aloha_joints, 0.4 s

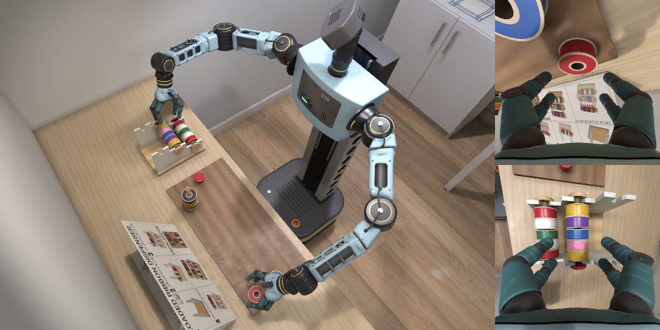R joints 57 67 -48 84 91 -81 10, 545 -375 187, 25 31 -92, 97 0 26, 66, tips 19 -41 131, 19 41 131, -19 41 131, -19 -41 131. L joints 74 53 -97 59 -55 36 39, 650 358 66, 53 -37 -76, 58 82 0, 72, tips 19 44 131, 19 -44 131, -19 -44 131, -19 44 131. Torso joints 694. Base. Camera 860 524 1333, -33 -40 -86, -81 59 4
[1.297, 0.933, -1.701, 1.026, -0.958, 0.631, 0.680, 0.65, 0.019, 0.044, 0.131, 0.019, -0.044, 0.131, -0.019, -0.044, 0.131, -0.019, 0.044, 0.131, 0.996, 1.165, -0.845, 1.475, 1.593, -1.415, 0.168, 0.59, 0.019, -0.041, 0.131, 0.019, 0.041, 0.131, -0.019, 0.041, 0.131, -0.019, -0.041, 0.131, 0.694, 0.000, 0.000, 0.000]

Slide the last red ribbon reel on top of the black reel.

[1.229, 0.887, -1.670, 0.952, -0.919, 0.613, 0.610, 0.64, 0.019, 0.044, 0.131, 0.019, -0.044, 0.132, -0.019, -0.044, 0.131, -0.019, 0.044, 0.131, 0.995, 1.165, -0.845, 1.476, 1.593, -1.414, 0.168, 0.59, 0.019, -0.042, 0.131, 0.019, 0.041, 0.131, -0.019, 0.042, 0.131, -0.019, -0.042, 0.131, 0.694, 0.000, 0.000, 0.000]
